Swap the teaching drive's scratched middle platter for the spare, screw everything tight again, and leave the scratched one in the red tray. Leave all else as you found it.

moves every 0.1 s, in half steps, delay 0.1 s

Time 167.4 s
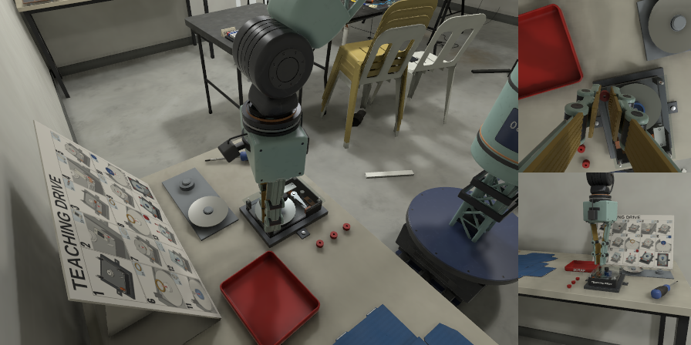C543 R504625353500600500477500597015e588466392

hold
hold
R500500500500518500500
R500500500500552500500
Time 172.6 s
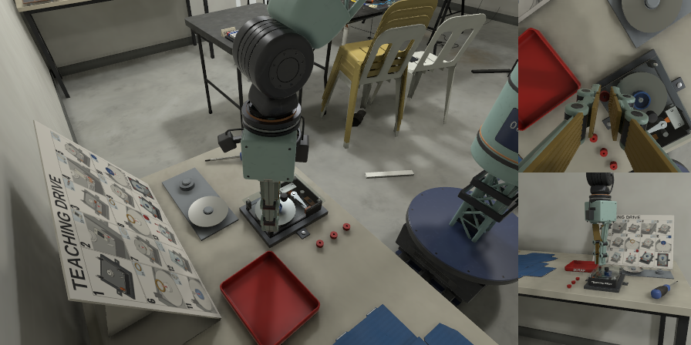C543 R504625353499600500488500599015e588466392

R500492500500476500500
hold
R500498500500500498500
hold
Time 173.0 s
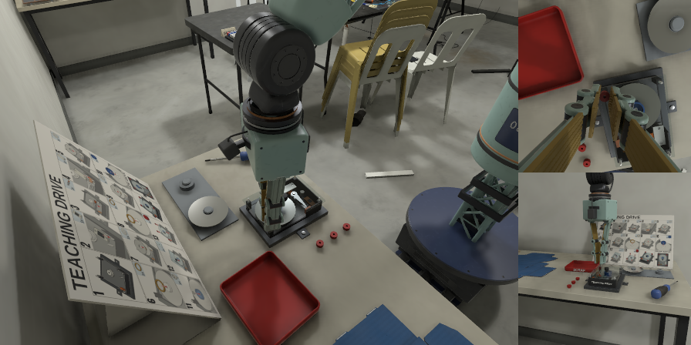C543 R504623353500600500477500597015e588465392

hold
R506482498500522500500
R513466493500546502500
R525468486500564500500
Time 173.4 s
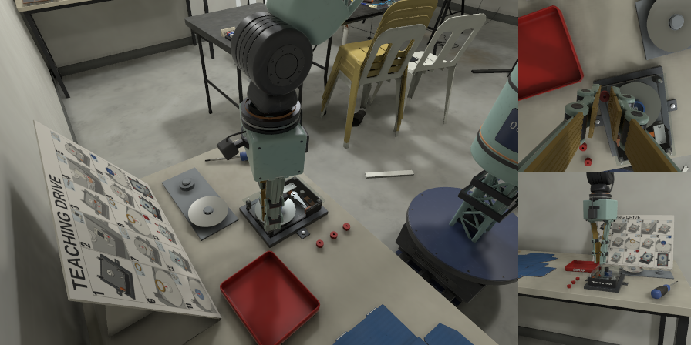C543 R505620352499600500493500600015e590463392

R533488482500572500500
R536500481500576498500
R536498481500576498500
R532502480500576498500
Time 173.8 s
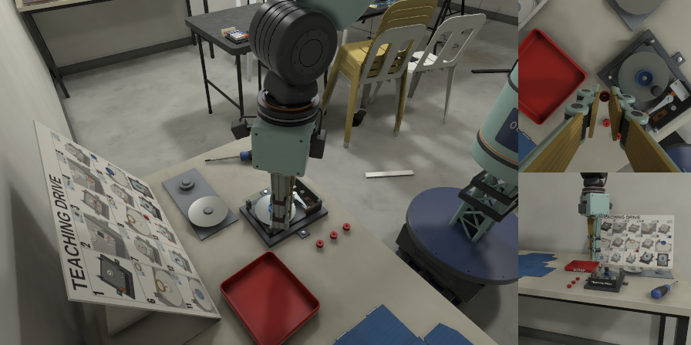C543 R512618349499600500540501592015e594458390

R531504482500578498500
R529512484500578500500
R527518484498580500500
R525526486498580498500
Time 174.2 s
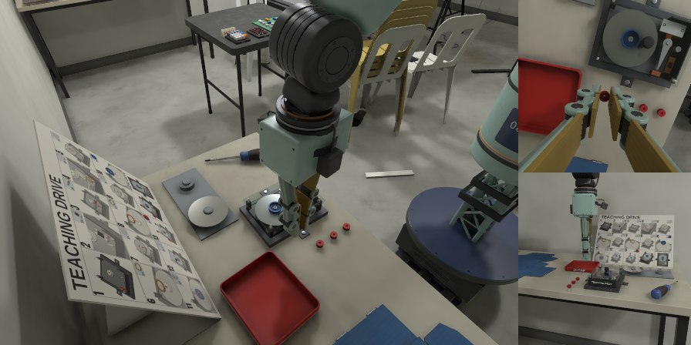C543 R518620345499600500584501555015e597457387

R519532489498582498500
R513538493500582500500
R510542495500580500500
R506544496500570500500
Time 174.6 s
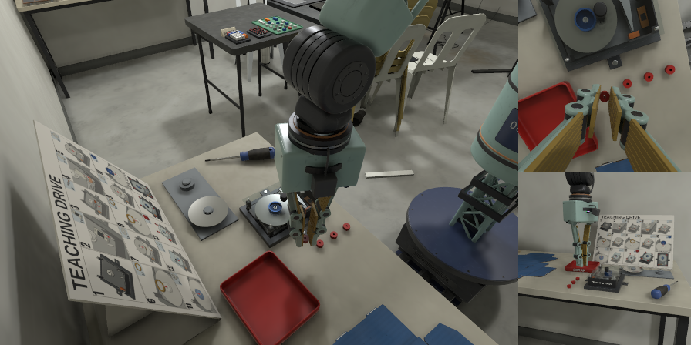C543 R522628343500600500599500490015e596461384

R504546498500558500500
R502538498500538500500
R500524500
R500512500
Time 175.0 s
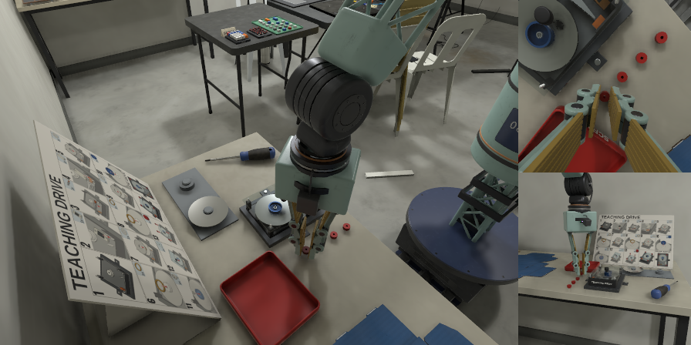C543 R523636342500600500592500461015e593466382

R500504500498500500513
hold
hold
hold
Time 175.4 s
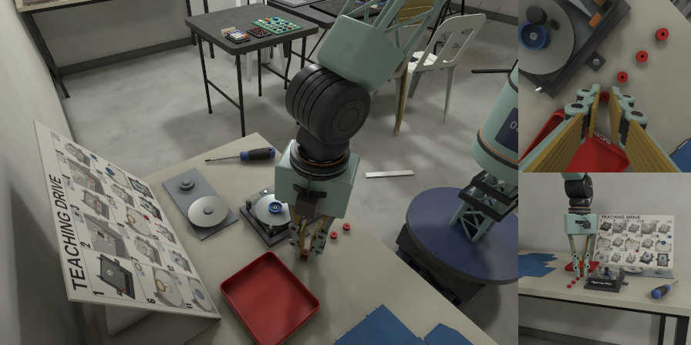C543 R523637342500600500592500461021e593466382

hold
hold
R500476502
R500450506500500500504
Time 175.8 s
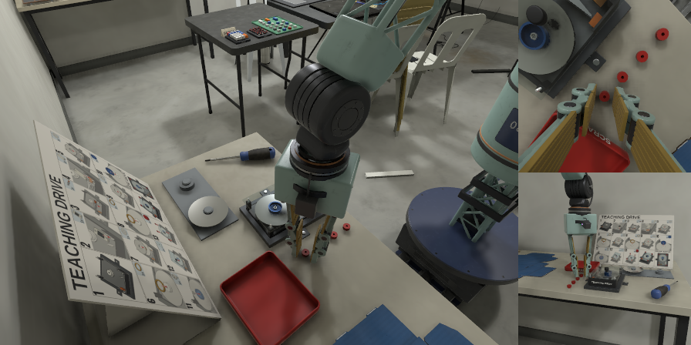C543 R523636342500600500592500461028e593465383

R492426522
R483424541
R475442570
R469468590
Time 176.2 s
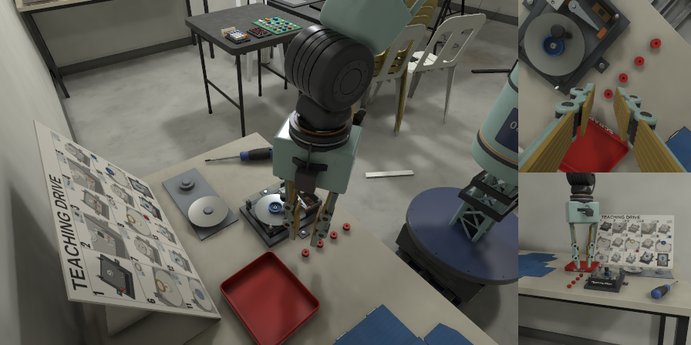C543 R520622349499600499592500461032e597455391

R467492594
R470498586
R475500566502500500500
R483504547
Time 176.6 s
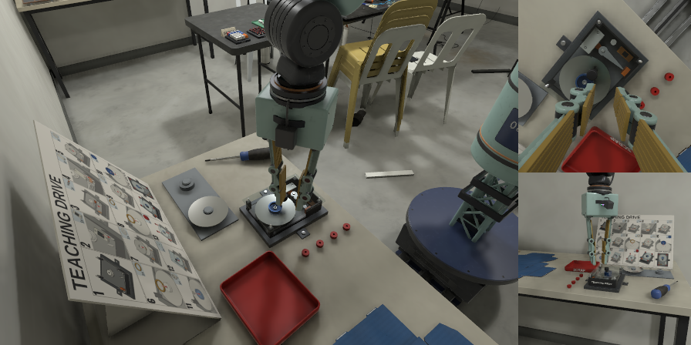C543 R513619369500600498592499461032e593453402

R492502522
hold
R500500500
hold
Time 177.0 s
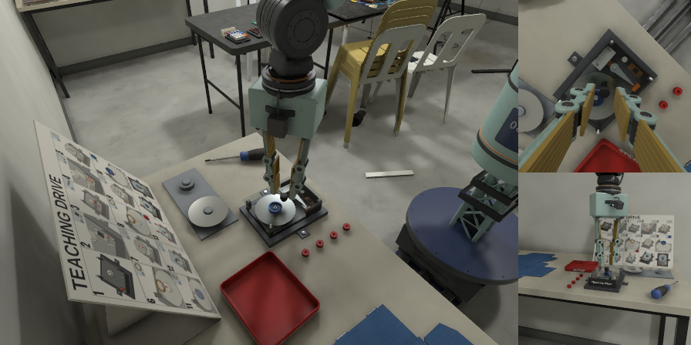C543 R512620372500600499592500461032e592453403

hold
hold
R500514500
R500528500
R500530500
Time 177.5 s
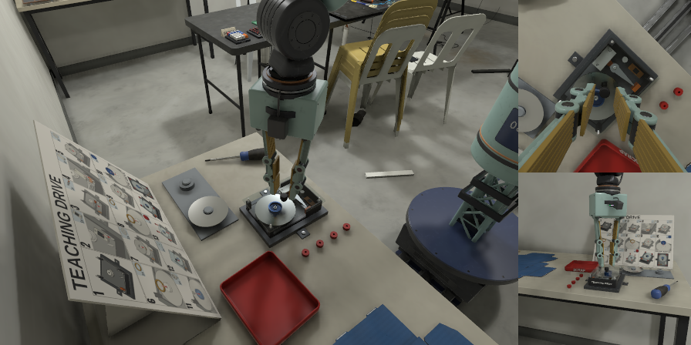C543 R512621372500600500592500461032e591455403

R500518500
R500508500
hold
hold
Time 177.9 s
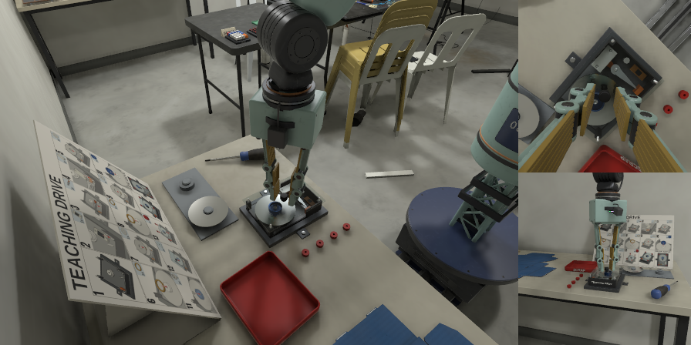C543 R512625372500600500592500461032e590457402

R500500500500500500468
hold
hold
hold
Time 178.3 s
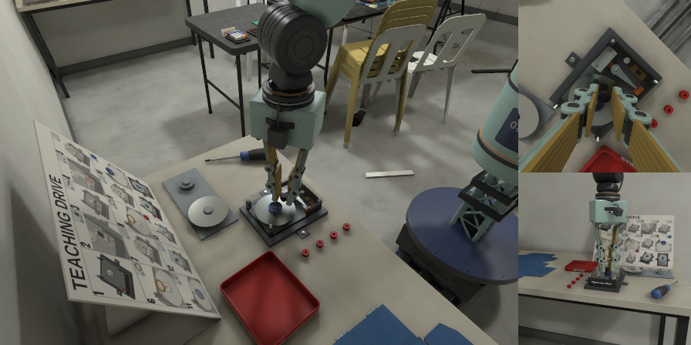C543 R512625372500600500592500461017e590457402

hold
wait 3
R500490500
R502480500
R504466498
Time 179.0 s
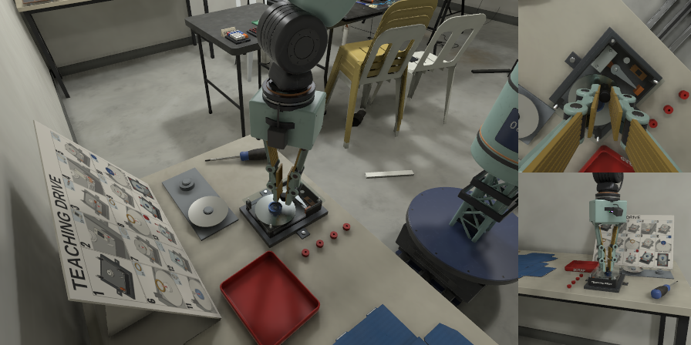C543 R512624372500600500592500461016e591456403

R509462491
R528468468
R550484442
R566496425
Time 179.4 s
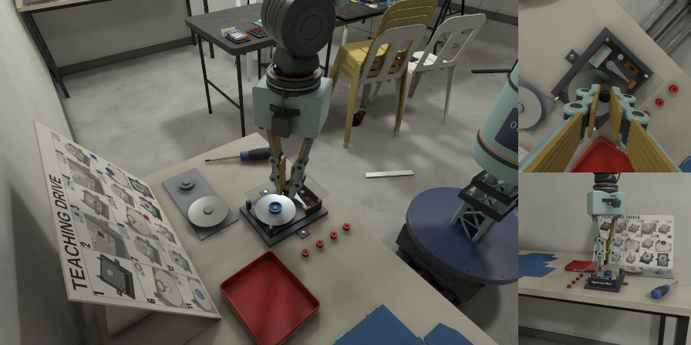C543 R516617367500600499592500461016e596450400

R572498417
R576498417500500498500
R574502415
R574508417
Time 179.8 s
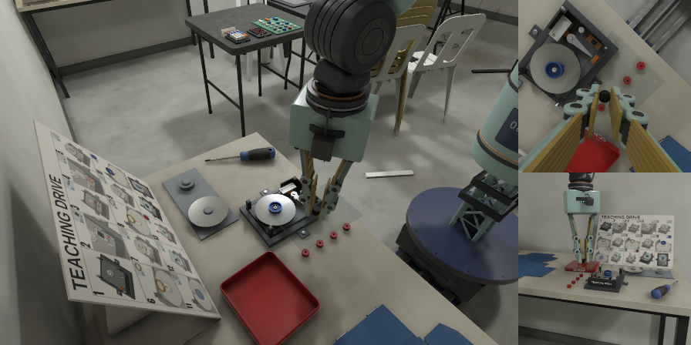C543 R532617350499600501592501461016e605447388

R570518421
R557544438
R539568457
R520574477
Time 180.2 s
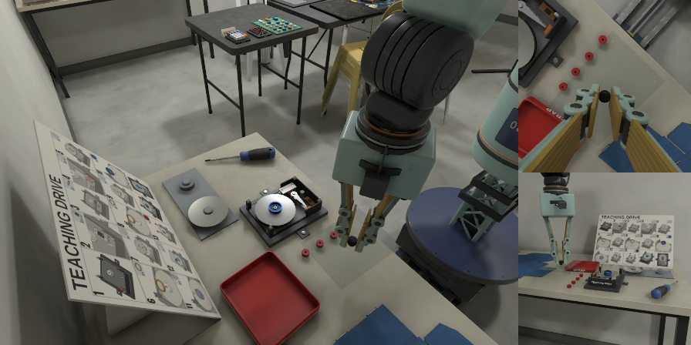C543 R545624335499600501592501461016e609451377

R507560490
R500538500
R498522502
R500508502
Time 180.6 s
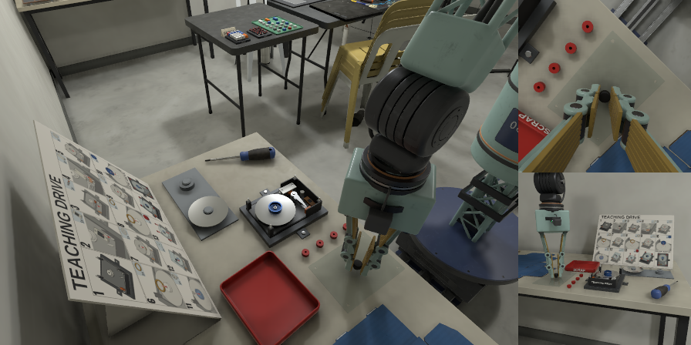C543 R547635333500600500592500461016e605457374

R500504500500500500516
hold
hold
hold
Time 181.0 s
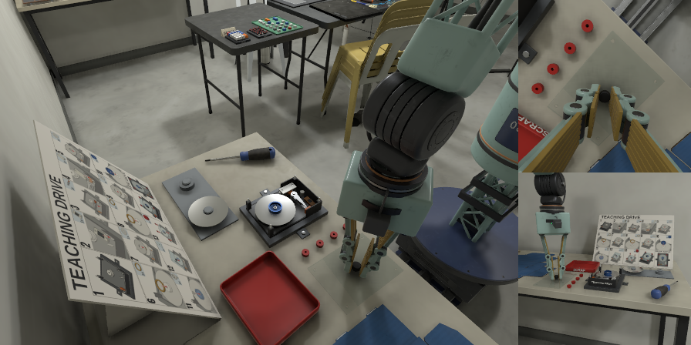C543 R547636333500600500592500461028e605457374

hold
hold
R500474500
R498446504500504500527
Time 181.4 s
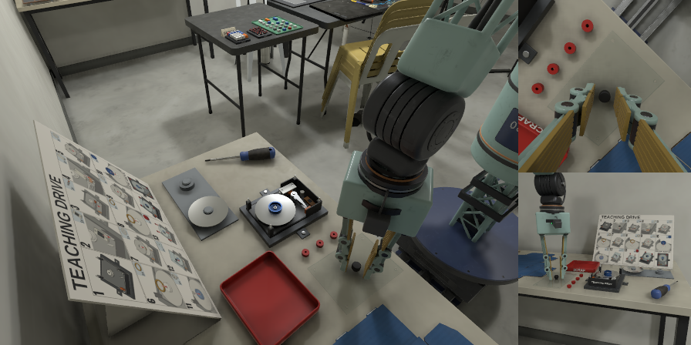C543 R547634333500600500592500461033e606456374

R490424523500512500500
R477426546500520500500
R463450573500526500500
R451476593500530498500
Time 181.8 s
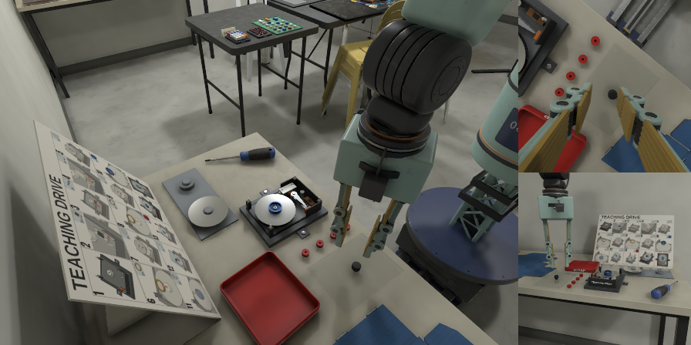C543 R542620342499600500586501449056e608446384

R444498602500532498500
R444500604500534500500
R446500602502534500500
R446500602502536500500
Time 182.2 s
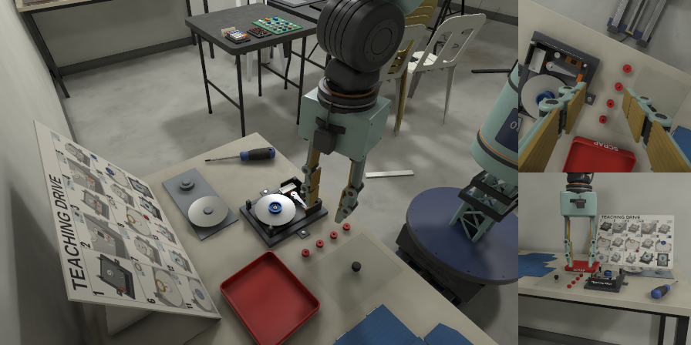C543 R531619364500600499571499430060e601446398

R447500600502536500500
R448500603504536500500
R446502602504536500500
R446502602502536502500
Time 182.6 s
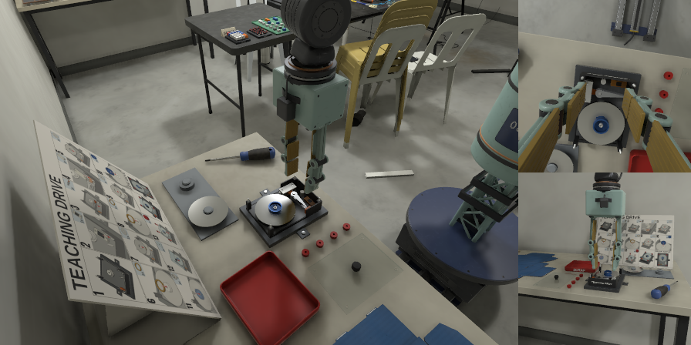C543 R518619388501600499547499412060e594447411

R446500602502534502500
R449500601504532502500
R447502600504532502500
R449504601502530502500
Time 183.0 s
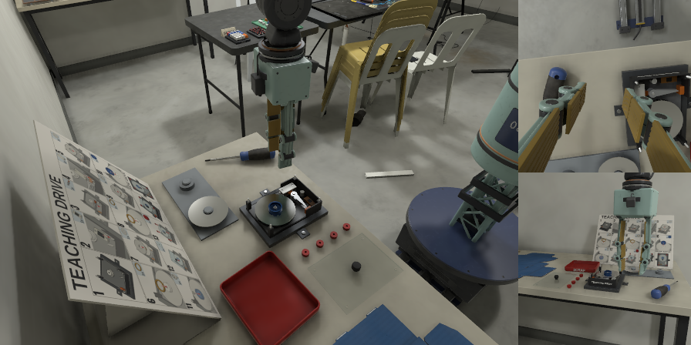C543 R508619407501600499527499404060e588450425

R451512593502526502500
R460524577502522500500
R475538546504516502500
R489540517504510502500
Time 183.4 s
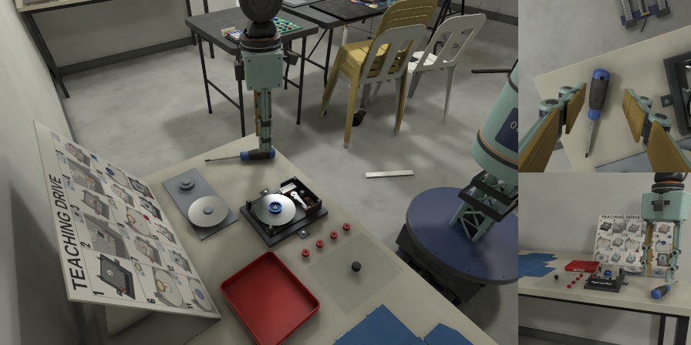C543 R500624423501600499510499401060e582456435

R498526500
hold
hold
hold
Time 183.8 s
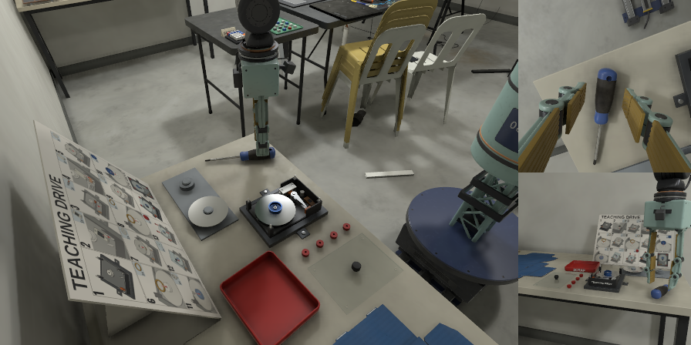C543 R500627423500600500508500400060e581458434

R496518498
R494534498
R494544500
R498538500
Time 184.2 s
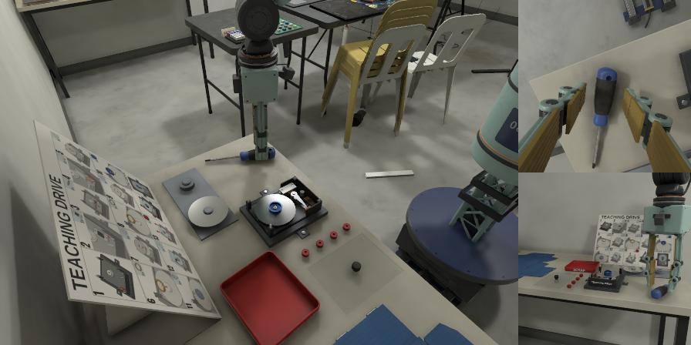C543 R499634423500600500509500400060e578462433

R500528500
R502518500
R502508500
hold
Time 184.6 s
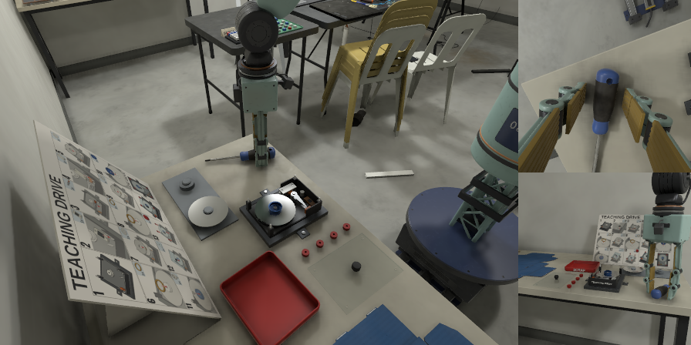C543 R499637423500600500509500400060e577465433

hold
R500500500500500500460
R500500500500500500460
R500500500500500500460
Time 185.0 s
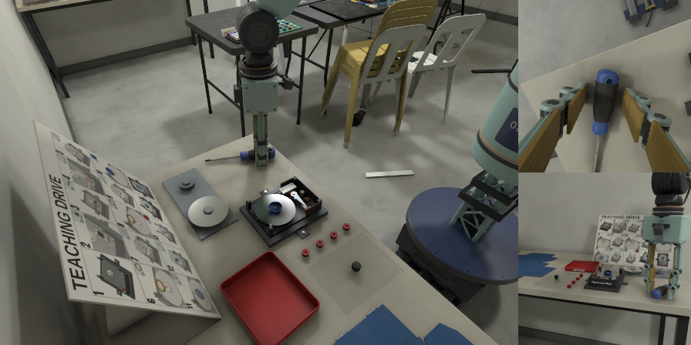C543 R499637423500600500509500400038e577465433

R500500500500500500460
R500500500500500500467
hold
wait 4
R500470494500502496500
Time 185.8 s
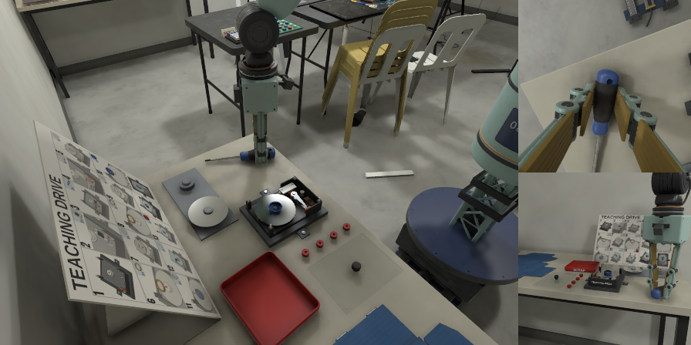C543 R499637423500600500509500400032e577465433

R501438486501508492500
R502402468499516480500
R506390448500524468500
R511390429499530460500
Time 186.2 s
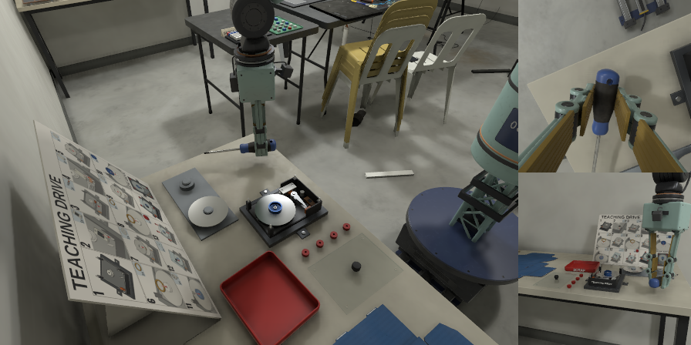C543 R499623419509600500500500400032e580461431

R516406417495532458500
R516424415491532457500
R514440415487534457500
R510452419485534459500
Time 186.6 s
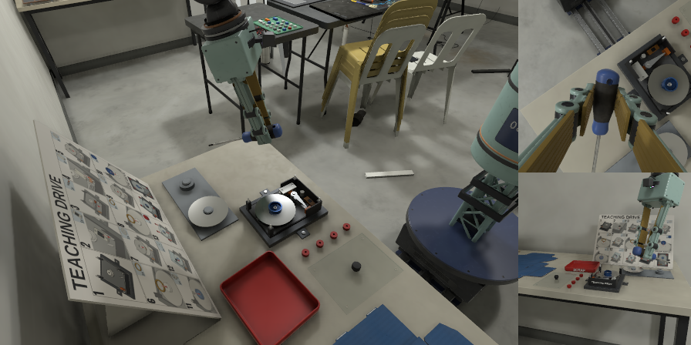C543 R502603402535593493477501403032e574471426

R504458424481534459500
R499460432479536458500
R496462440477536460500
R496464448473536462500
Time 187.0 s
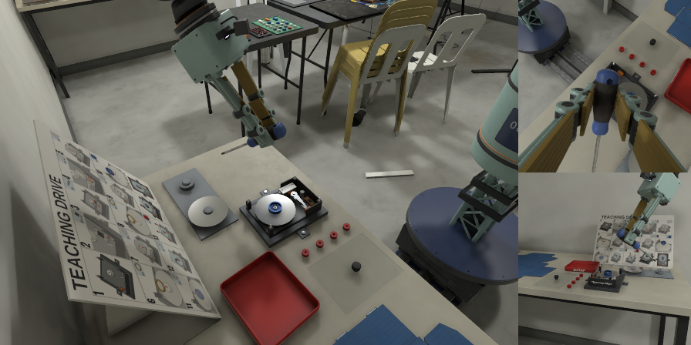C543 R503594386554580473454501411032e566488427

R493468453471536462500
R493472461469536464500
R494474466468536466500
R496476476468536470500
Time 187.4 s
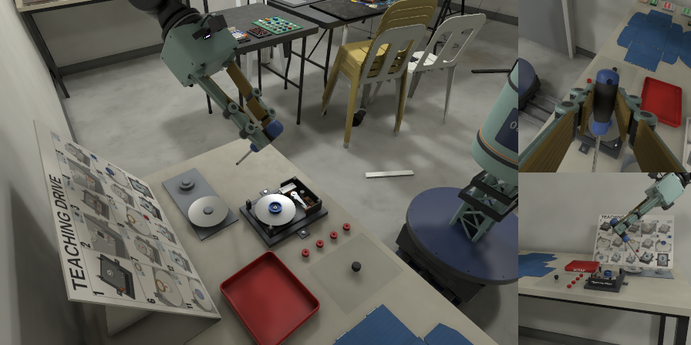C543 R502587377562558447435500424032e560501435

R499480480466536471500
R505486482464536473500
R511488485464536475500
R519492487468534478500
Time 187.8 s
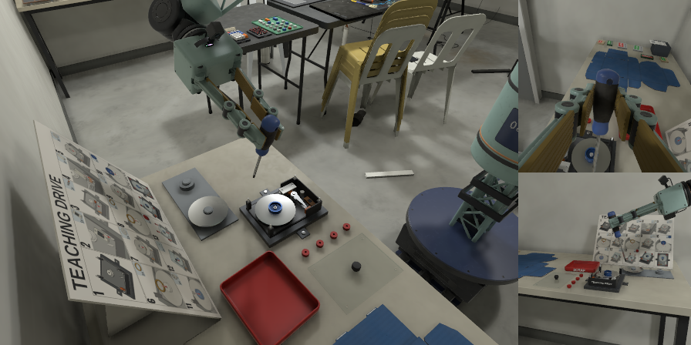C543 R503583372552526419416499446032e560500445

R525496490469532482500
R521512493477524488500
R510528501486512493500
R502526502494502496500
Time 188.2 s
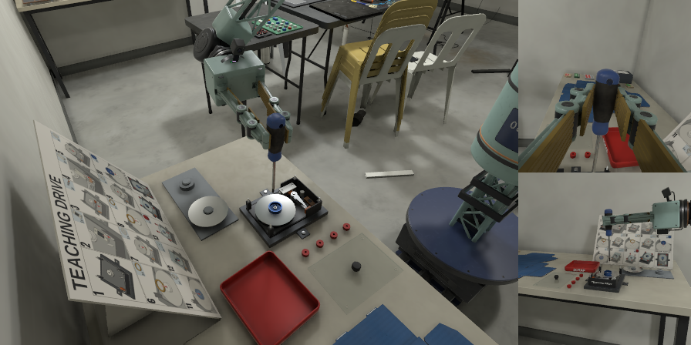C543 R506584370538507408407499462032e560498449

hold
hold
hold
R502520502
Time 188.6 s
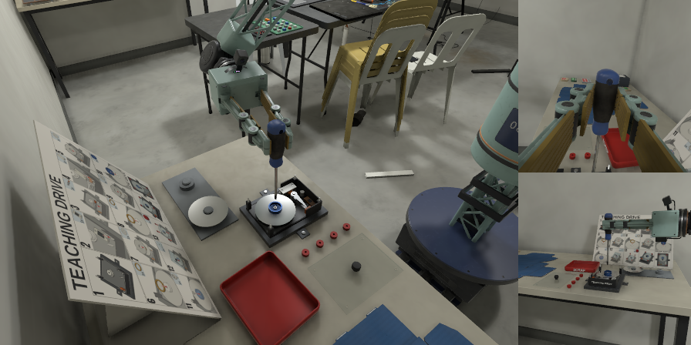C543 R506586370538505408408500462032e560500449

R500538502
R498538502
R500526500
R500516500
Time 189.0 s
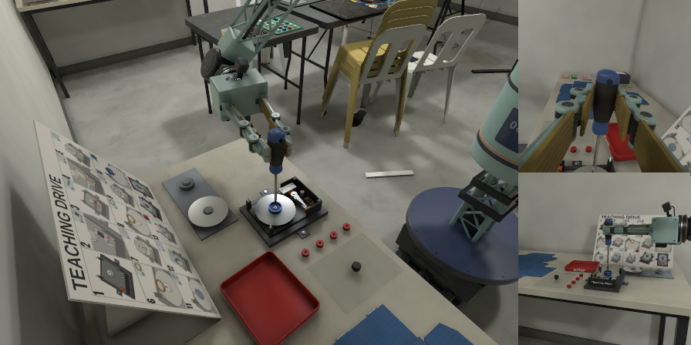C543 R506593371538505408408500462032e558506450

R500514500
hold
hold
hold
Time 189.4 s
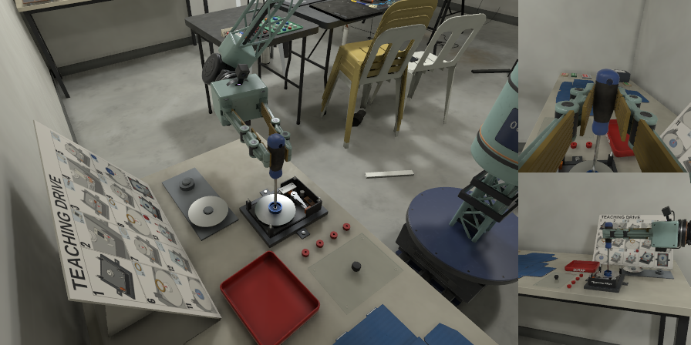C543 R506595371538505408408500462032e558507450

R500502500500500500505
hold
R500502498510500503500
R500502498525500510500
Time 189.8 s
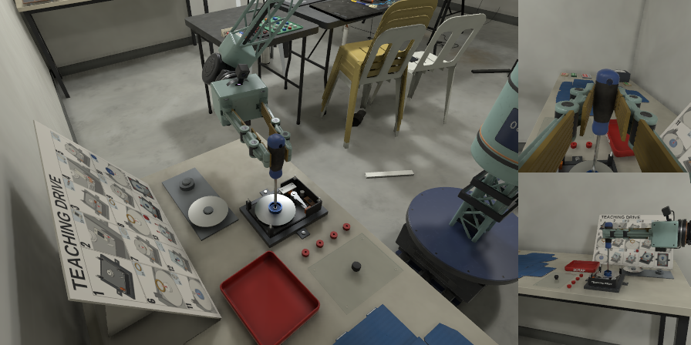C543 R506595371538507408407500462032e558505449

R502500500541500517500
R502500500545500519500
R500502500543500519500
R498502500545500519500
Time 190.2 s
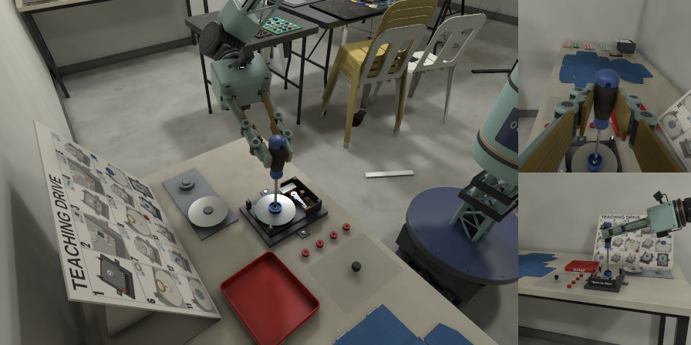C543 R507594370535539415407500462032e566484446

R500502498543500519500
R500502498539500517500
R500500498539502517500
R500500498539502519500
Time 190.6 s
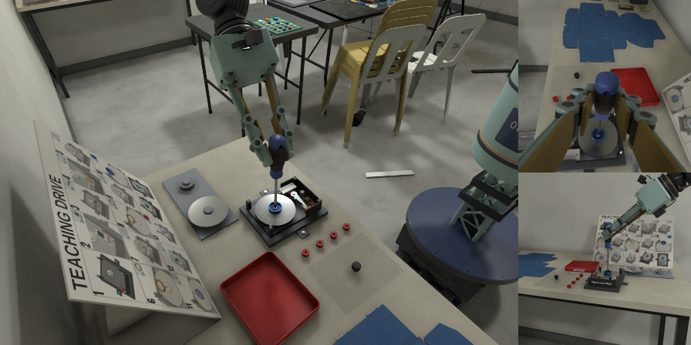C543 R507594370529567432408501462032e576465437

R502500498541502519500
R500502498539500517500
R500502496539500519500
R500502496539500519500
